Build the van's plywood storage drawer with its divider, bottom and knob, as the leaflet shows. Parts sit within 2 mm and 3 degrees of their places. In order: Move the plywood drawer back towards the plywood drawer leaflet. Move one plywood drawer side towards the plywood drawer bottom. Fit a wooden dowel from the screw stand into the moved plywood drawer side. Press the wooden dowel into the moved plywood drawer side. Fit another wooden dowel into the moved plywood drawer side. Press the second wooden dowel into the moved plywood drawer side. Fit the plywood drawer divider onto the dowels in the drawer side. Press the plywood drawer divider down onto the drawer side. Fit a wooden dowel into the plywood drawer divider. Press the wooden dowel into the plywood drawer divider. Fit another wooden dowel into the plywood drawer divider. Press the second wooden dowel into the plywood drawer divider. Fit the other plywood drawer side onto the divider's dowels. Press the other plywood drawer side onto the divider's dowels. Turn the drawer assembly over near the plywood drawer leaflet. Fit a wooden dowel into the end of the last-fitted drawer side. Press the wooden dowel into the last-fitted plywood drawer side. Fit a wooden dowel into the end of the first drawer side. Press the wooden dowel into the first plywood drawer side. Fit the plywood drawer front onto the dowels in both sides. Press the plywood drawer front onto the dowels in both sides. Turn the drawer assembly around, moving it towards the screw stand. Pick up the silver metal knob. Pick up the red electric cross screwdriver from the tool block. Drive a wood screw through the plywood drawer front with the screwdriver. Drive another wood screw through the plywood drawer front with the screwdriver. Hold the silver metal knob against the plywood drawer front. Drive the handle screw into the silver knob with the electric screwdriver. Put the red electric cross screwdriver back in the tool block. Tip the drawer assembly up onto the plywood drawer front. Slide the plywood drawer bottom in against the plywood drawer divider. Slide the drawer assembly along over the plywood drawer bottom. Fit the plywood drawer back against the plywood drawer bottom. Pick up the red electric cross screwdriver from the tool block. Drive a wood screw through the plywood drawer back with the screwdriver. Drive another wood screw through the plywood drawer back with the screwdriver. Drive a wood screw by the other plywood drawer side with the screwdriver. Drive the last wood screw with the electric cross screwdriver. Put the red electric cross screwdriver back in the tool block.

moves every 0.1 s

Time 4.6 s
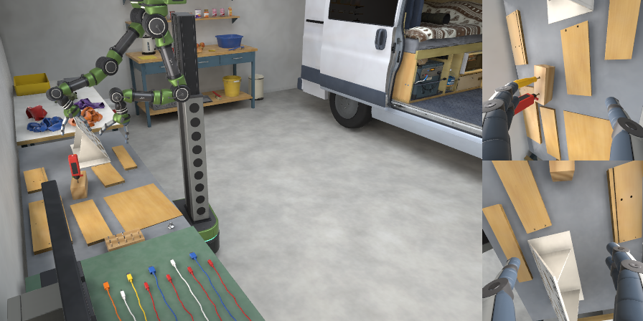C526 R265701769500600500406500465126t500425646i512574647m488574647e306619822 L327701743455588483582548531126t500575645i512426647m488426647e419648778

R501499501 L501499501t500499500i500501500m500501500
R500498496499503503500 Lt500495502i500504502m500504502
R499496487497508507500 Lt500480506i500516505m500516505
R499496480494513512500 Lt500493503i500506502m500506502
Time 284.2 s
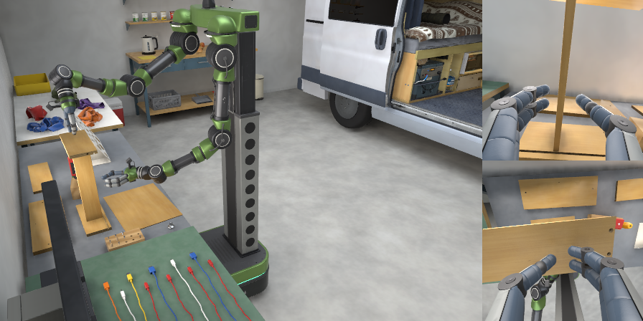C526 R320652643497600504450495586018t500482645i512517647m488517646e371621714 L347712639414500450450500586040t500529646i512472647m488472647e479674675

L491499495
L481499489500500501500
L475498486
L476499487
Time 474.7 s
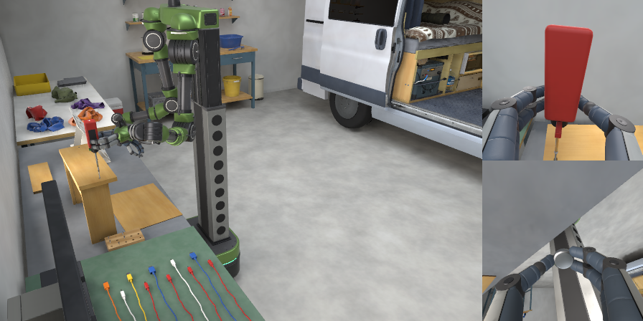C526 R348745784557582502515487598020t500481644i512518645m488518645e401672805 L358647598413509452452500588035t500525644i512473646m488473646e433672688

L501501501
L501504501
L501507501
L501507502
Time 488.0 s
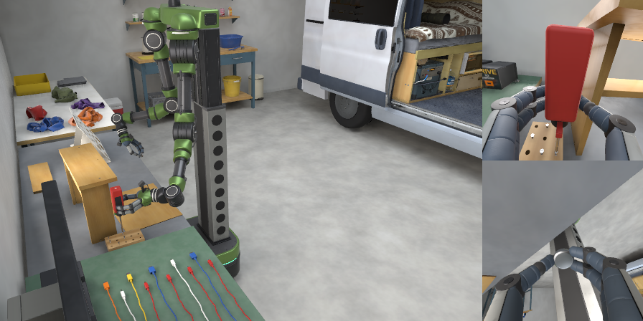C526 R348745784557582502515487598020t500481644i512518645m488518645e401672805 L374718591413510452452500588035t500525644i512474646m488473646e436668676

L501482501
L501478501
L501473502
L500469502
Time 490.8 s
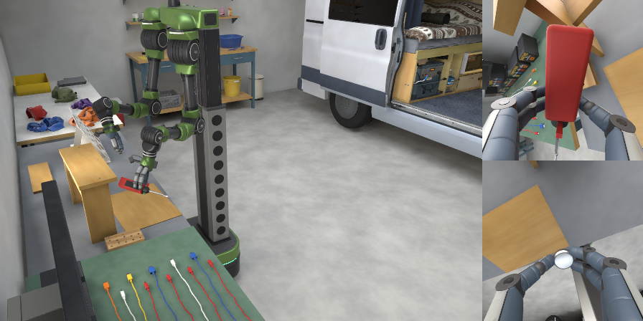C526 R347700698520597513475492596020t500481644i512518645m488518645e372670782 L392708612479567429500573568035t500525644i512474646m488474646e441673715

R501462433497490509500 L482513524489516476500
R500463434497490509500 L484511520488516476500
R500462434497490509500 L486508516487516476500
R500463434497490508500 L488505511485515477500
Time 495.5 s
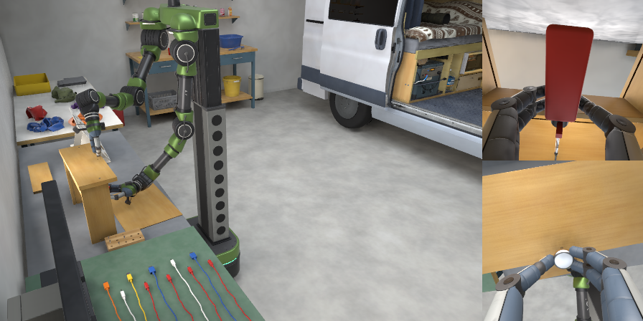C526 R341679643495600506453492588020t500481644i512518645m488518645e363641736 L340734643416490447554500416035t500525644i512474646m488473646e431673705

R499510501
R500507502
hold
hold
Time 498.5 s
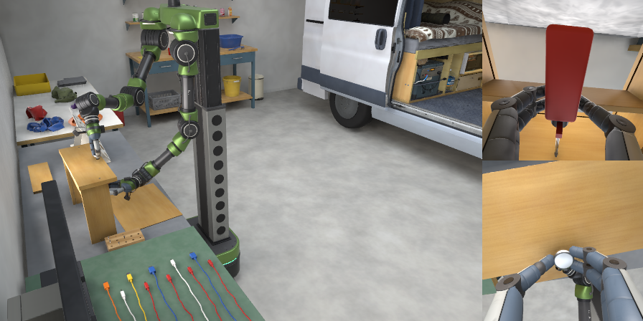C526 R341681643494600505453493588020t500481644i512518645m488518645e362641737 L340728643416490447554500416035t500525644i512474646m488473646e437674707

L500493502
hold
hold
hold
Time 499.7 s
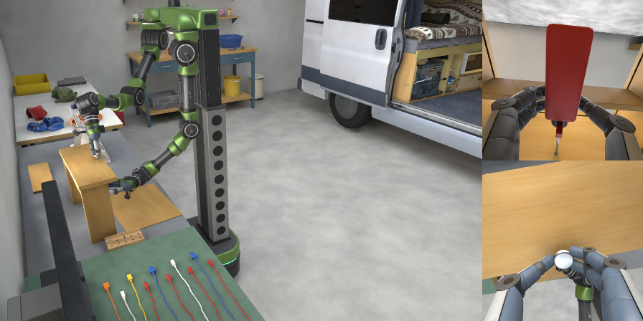C526 R341681643494600505453493588020t500481644i512518645m488518645e362641737 L340727643416490447554499416035t500525644i512474646m488473646e438674707

hold
hold
hold
hold
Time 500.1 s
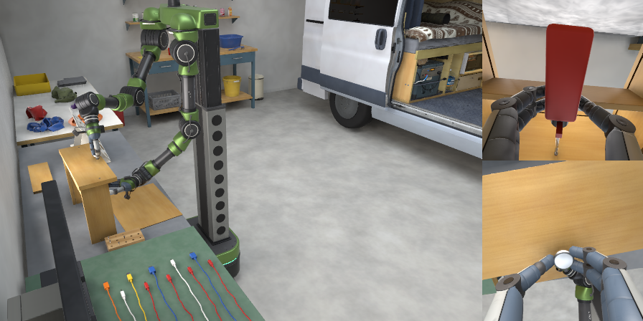C526 R340681643494600505453493588020t500481644i512518645m488518645e362641736 L340727643416490447554499416035t500525644i512474646m488473646e438674707

L500496501
hold
hold
R501505503
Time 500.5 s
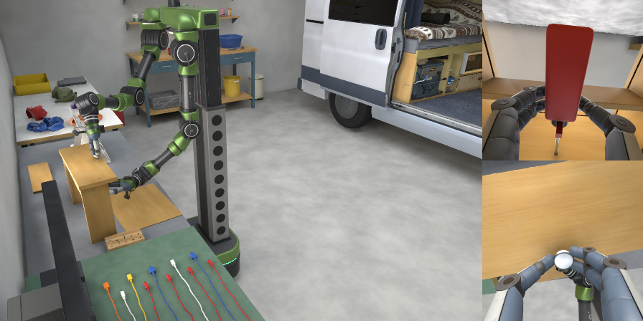C526 R340681643494600505453493588020t500481644i512518645m488518645e362641736 L340726643416490447554499416035t500525644i512474646m488473646e438674707

hold
hold
hold
hold
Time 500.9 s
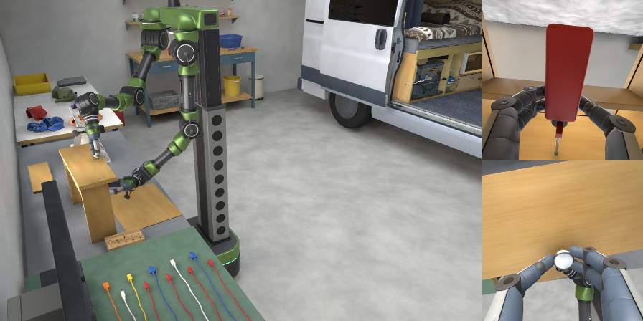C526 R340681643494600505453493588020t500481644i512518645m488518645e362641736 L340726643416490447554499416035t500525644i512474646m488473646e438674707

hold
L500496501
hold
hold
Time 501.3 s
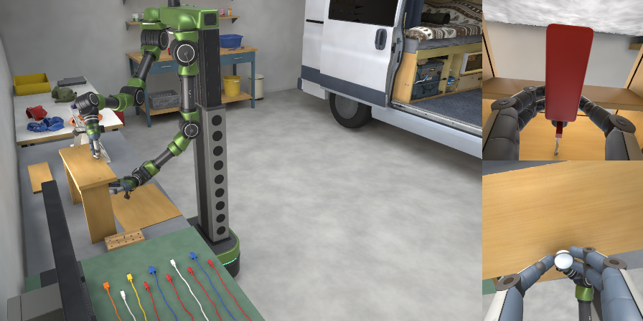C526 R340681643494600505453493588020t500481644i512518645m488518645e362641736 L340726643416490447554500416035t500525644i512474646m488473646e438674707

hold
L501496502
hold
hold
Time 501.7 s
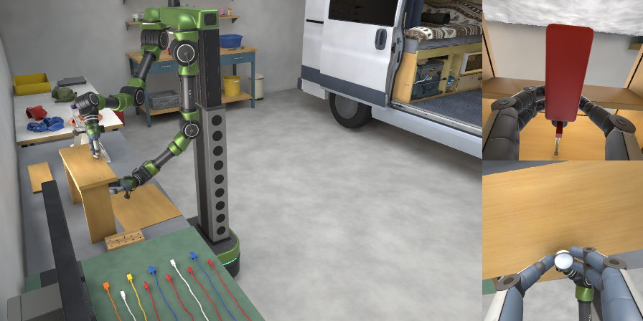C526 R340681643494600505453493588020t500481644i512518645m488518645e362641736 L340726643416490447554500416035t500525644i512474646m488473646e439674707

L500496501
hold
hold
hold
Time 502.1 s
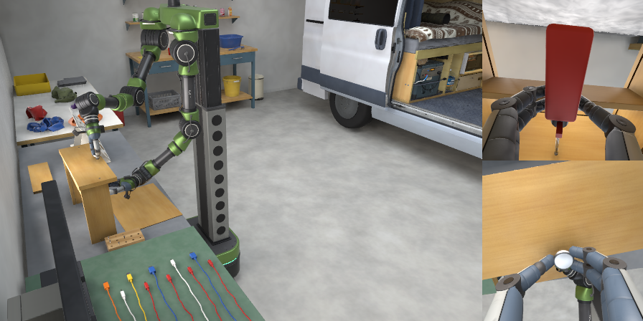C526 R340681643494600505453493588020t500481644i512518645m488518645e362641736 L340726643416490447554500416035t500525644i512474646m488473646e439674707

hold
hold
hold
hold
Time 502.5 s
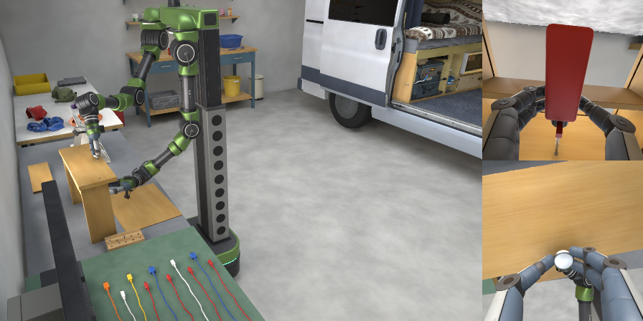C526 R340681643494600505453493588020t500481644i512518645m488518645e362641736 L340726643416490447554500416035t500525644i512474646m488473646e439674707

hold
L501496501
hold
hold
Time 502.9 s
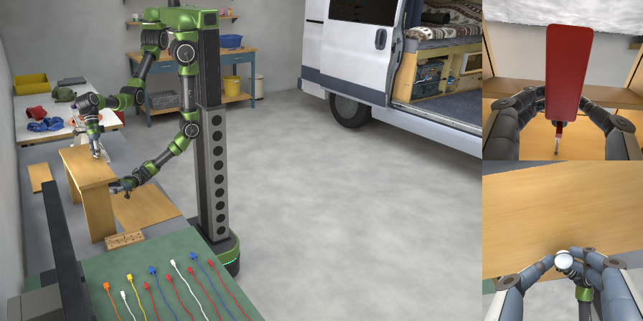C526 R340681643494600505453493588020t500481644i512518645m488518645e362641736 L340726643416490447554500416035t500525644i512474646m488473646e439674708

hold
L500496502
hold
hold
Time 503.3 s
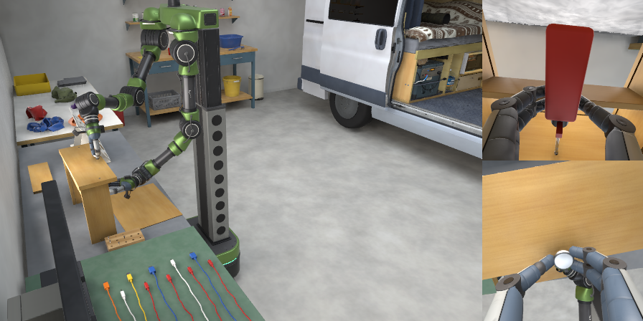C526 R340681643494600505453493588020t500481644i512518645m488518645e362641736 L340726643416490447554500416035t500525644i512474646m488473646e439674708

L500496501
hold
hold
hold
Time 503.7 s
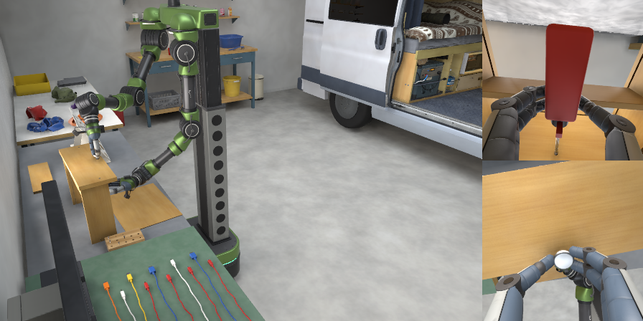C526 R340681643494600505453493588020t500481644i512518645m488518645e362641736 L340726643416490447554500416035t500525644i512474646m488473646e439674708

hold
hold
hold
hold
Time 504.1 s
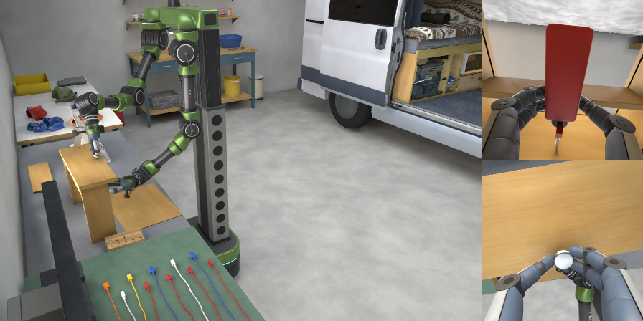C526 R340681643494600505453493588020t500481644i512518645m488518645e362641736 L340726643416490447554500416035t500525644i512473646m488473646e439674708

hold
hold
hold
hold
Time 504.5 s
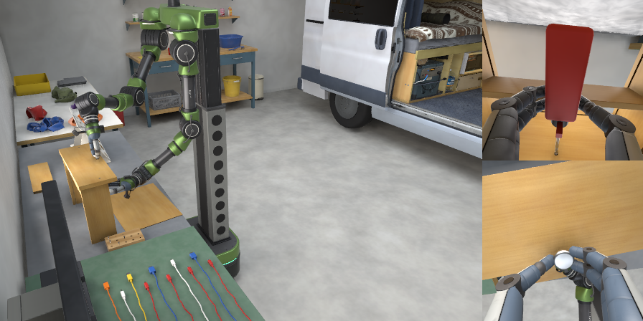C526 R340681643494600505453493588020t500481644i512518645m488518645e362641737 L340726643416490447554500416035t500525644i512474646m488473646e439674708

hold
L501496501
Lt500459477i500537483m500537483
R502504503
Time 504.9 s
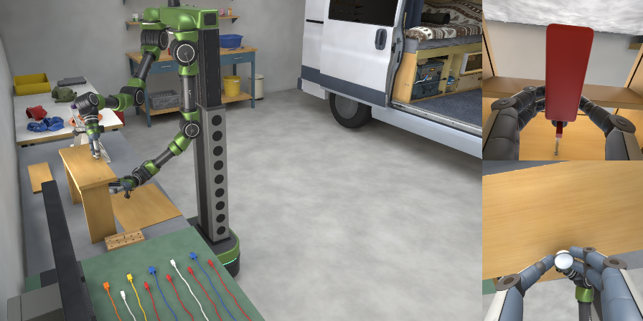C526 R340681643495600505453493588020t500481644i512518645m488518645e362641737 L340726643416491447553500416035t500525644i512474646m488474646e439674708

hold
hold
hold
hold
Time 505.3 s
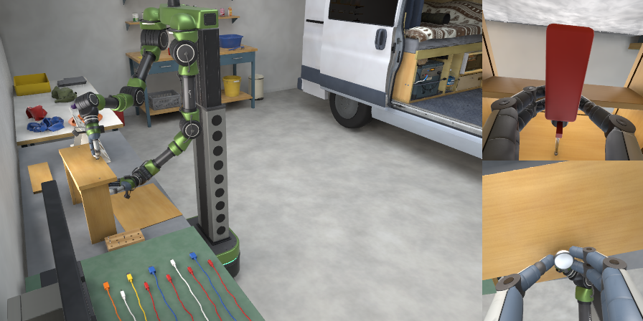C526 R340681643495600505453493588020t500481644i512518645m488518645e362641737 L340726643416491447554499416035t500525644i512474646m488474646e439674708

L500495502
hold
Lt500458475i500536485m500536485
hold
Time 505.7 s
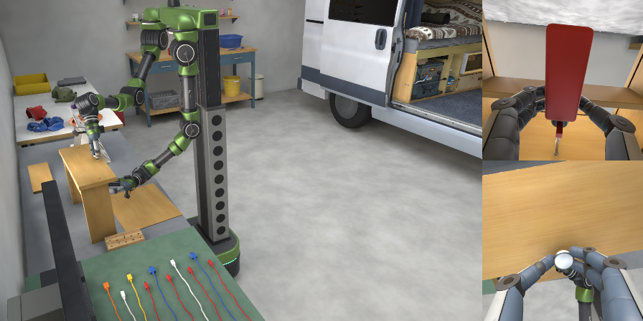C526 R340681643495600505453493588020t500481644i512518645m488518645e362641737 L340725643416491447553500416035t500525644i512473646m488473646e440674708

hold
hold
hold
hold
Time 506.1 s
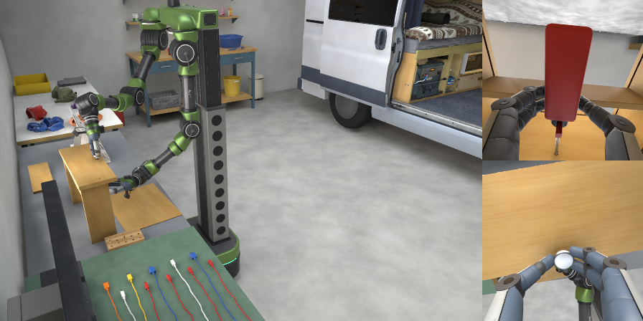C526 R340682643495600505453493588020t500481644i512518645m488518645e362641737 L340725643416491447553500415035t500525644i512473646m488473646e440674708

hold
hold
hold
L501495501
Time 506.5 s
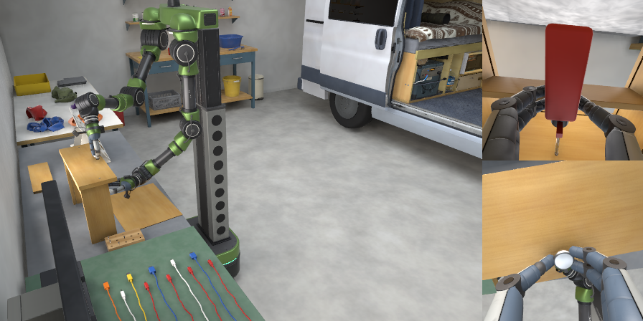C526 R340682643495600505453493588020t500481644i512518645m488518645e362641737 L340725643416491447553500415035t500525644i512473646m488473646e440674708

hold
hold
hold
R502503503
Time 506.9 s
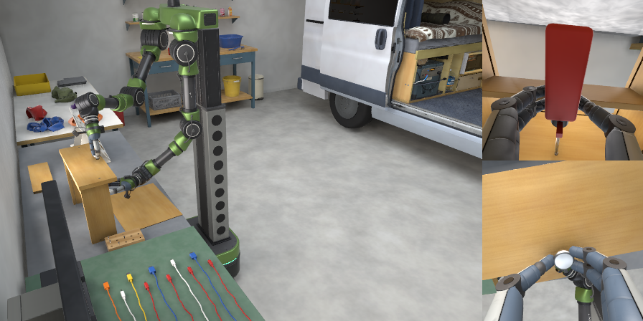C526 R340682643495600505453493588020t500481644i512518645m488518645e362641737 L340725643415491448553500415035t500525644i512473646m488473646e440674708

hold
hold
hold
hold
hold
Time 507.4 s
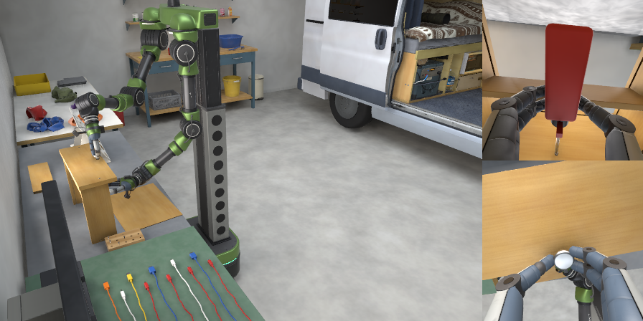C526 R340682643495600505453493588020t500481644i512518645m488518645e362641737 L340725643415491448553500415035t500525644i512473646m488473646e440674708

R501503503
hold
hold
hold
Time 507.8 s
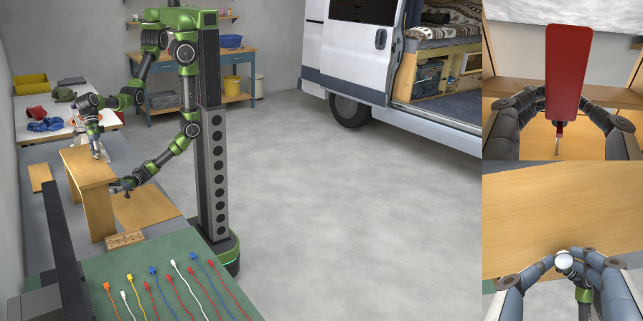C526 R340682643495600505453493588020t500481644i512518645m488518645e362641737 L340725643415491448553500415035t500525644i512473646m488473646e440674708

hold
hold
Rm500465481
R502504503
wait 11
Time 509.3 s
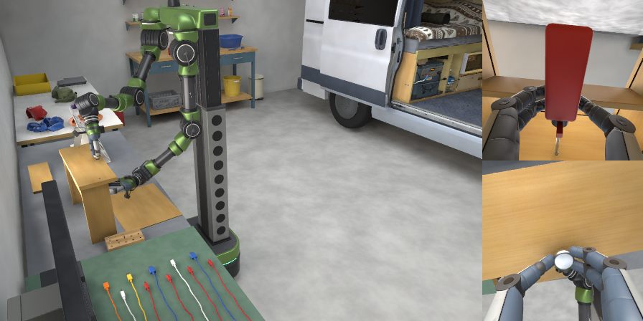C526 R340682643495600505453493588020t500481644i512518645m488518645e362641737 L340725643415491448553500415035t500525644i512473646m488473646e440674708

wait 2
R501505503
R501506503
R501507503 L500494501
L500493501
R502508504
hold
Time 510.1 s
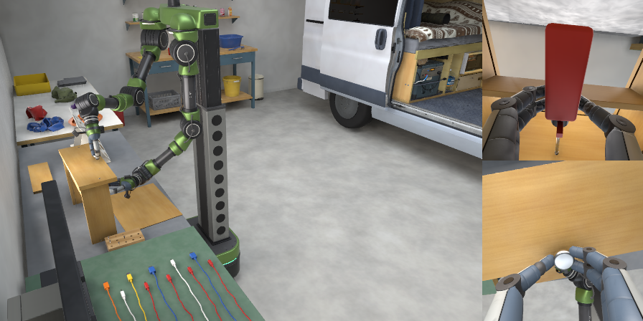C526 R340682643494600504453493588020t500481644i512518645m488518645e362641737 L340725643415491448552500415035t500525644i512473646m488473646e440674708

R502508504
Rt500541472i500468484m500467483
hold
R502507504
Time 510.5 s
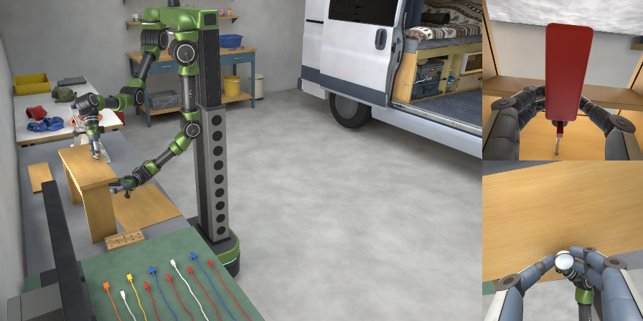C526 R340682643494600505453493588019t500482643i512518645m488519645e362641737 L340725643415491448552500415035t500525644i512473646m488473646e440674708

R502505504 L500495501
R502502504t500539474i500466483 L500496502
R501501504 L500498502
R501500504
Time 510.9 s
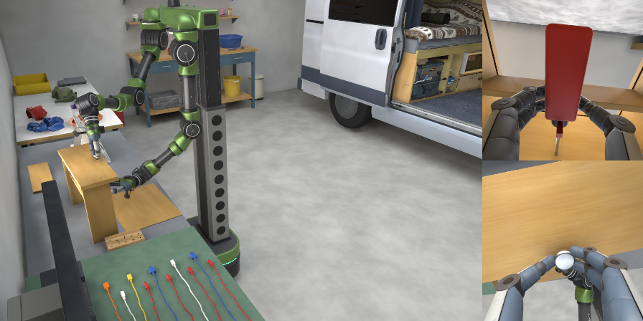C526 R340682643494600505453493588019t500482643i512519645m488519645e362641736 L340725643415490448552500415035t500525644i512473646m488473646e440674708

hold
R501500503 L502498501
hold
L501498501
hold
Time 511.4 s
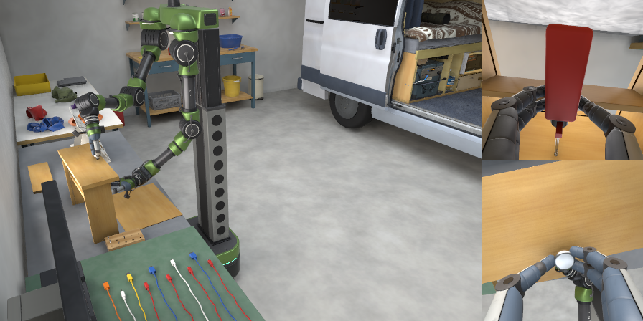C526 R341682643494600505453493588019t500482643i512519645m488519645e362641737 L340725643416490447553500415035t500525644i512473646m488473646e439674708

Rt500531483i500473488m500473488 L501499502
R501498502t500511496i500490497m500490497 L503504503
R501497502500500500500t500499500i500501500m500501500 L506508504500500500500
R500495502t500498500i500502500m500502500 L514510510
R500491501t500498500i500503500m500503500 L523507516
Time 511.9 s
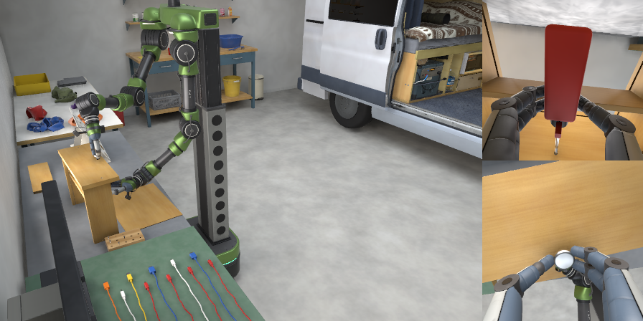C526 R341681643494600506453492588025t500479644i512521646m488521646e362641736 L342728644416490447553500415035t500525644i512473646m488473646e439674708

R500480501t500497500i500503500m500503500 L529503521
R501468502t500491501i500508500m500508500 L532498523
R501458502m500508500 L535489524
R501453502t500493501m500506500 L537480524
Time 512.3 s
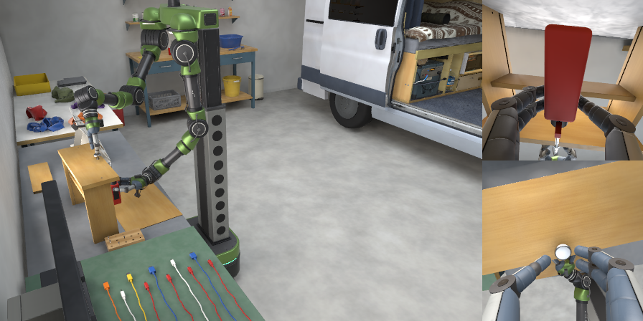C526 R341672643494600505453493588038t500472645i512527646m488528646e362639735 L352728651416490447553500415035t500525644i512473646m488473646e450673710

R501457502i500503501 L537473524
R501466502 L535471523
R501479502 L528475518
L520481513
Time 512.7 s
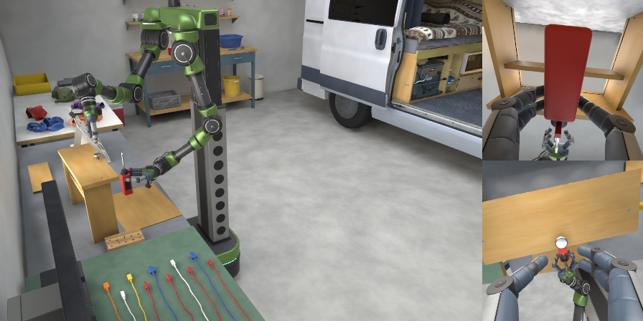C526 R341660643494600505453493588044t500469645i512530647m488531646e361635732 L365719659416491447553500415035t500525644i512473646m488473646e468669710

L511488508
hold
hold
hold
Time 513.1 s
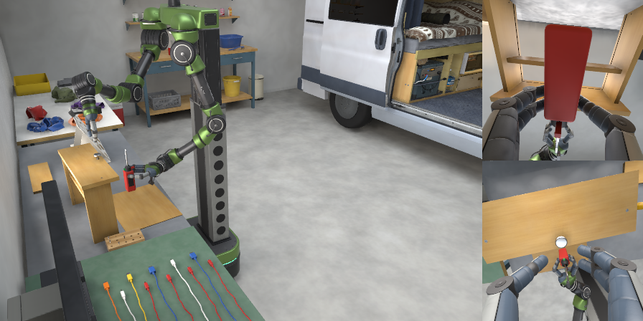C526 R341659643494600506453492588044t500469645i512530647m488531646e361635732 L367716661416490447553500415035t500525644i512473646m488473646e472667709

hold
B500499500
B500493500
R500499502 B500482500
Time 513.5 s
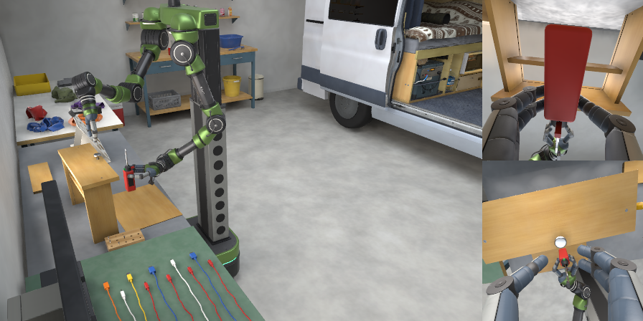C526 R340659644494600506453492588044t500469645i512530647m488531646e360635733 L367716662416490447553500415035t500525644i512473646m488473646e471667710

B500469501
L498497506 B501458501
B501448501
B501442501
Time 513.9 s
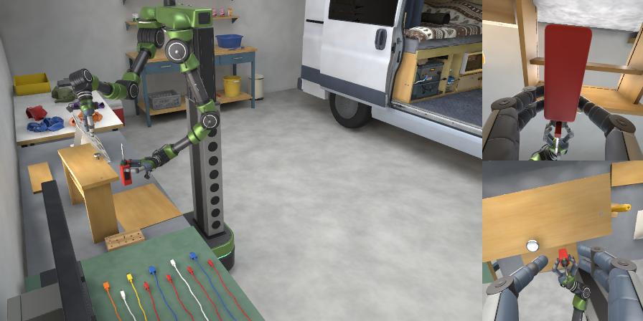C526 R330659662494600506453492588044t500469645i512530647m488531646e352636748 L357716680416490447553500415035t500525644i512473646m488473646e463667724

B501438502
B501438502
B501440502
B501445501
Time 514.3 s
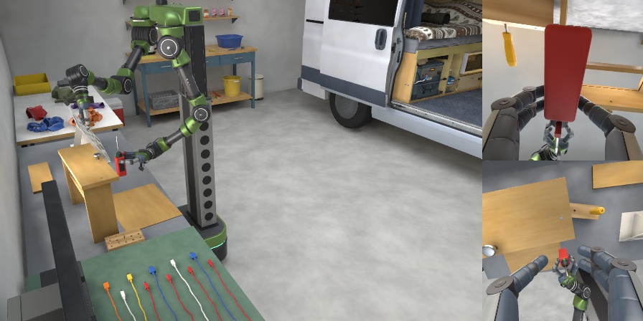C526 R317659685494600505452493588044t500469645i512530647m488531646e339635771 L344716703416490446554500416035t500525644i512473646m488473646e450667749

B500452501
B500462501
B501473500
B501486500
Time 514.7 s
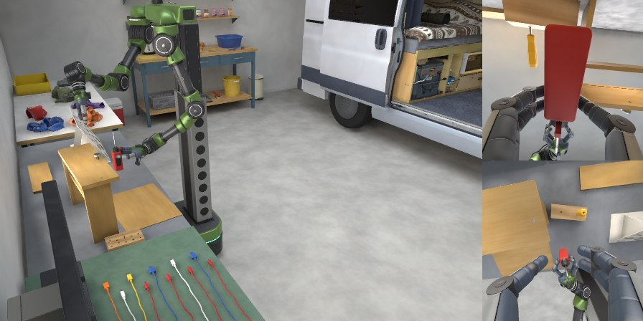C526 R309659699495600505452493588044t500469645i512530647m488531646e330635786 L336716717416490446554499416035t500524644i512473646m488473646e441667764

hold
hold
hold
hold
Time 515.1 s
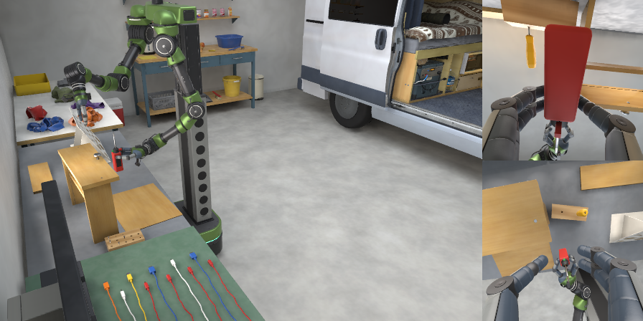C526 R311659697494600506452492587044t500469645i512530647m488531646e329635786 L337716715416490446554500416035t500524644i512473646m488473646e441667765

L499498504
hold
hold
hold
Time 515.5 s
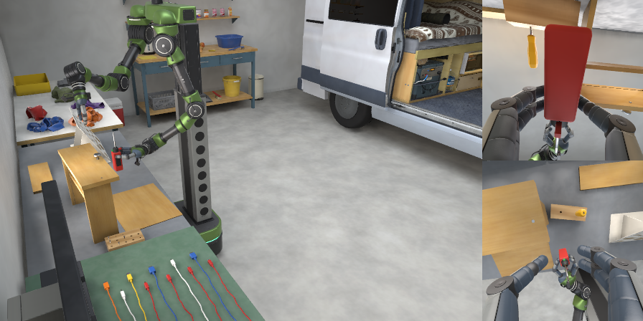C526 R310659698494600505452493587044t500469645i512530647m488531646e329635787 L336716716416490446554500416035t500524644i512473646m488473646e441667765

hold
hold
hold
hold
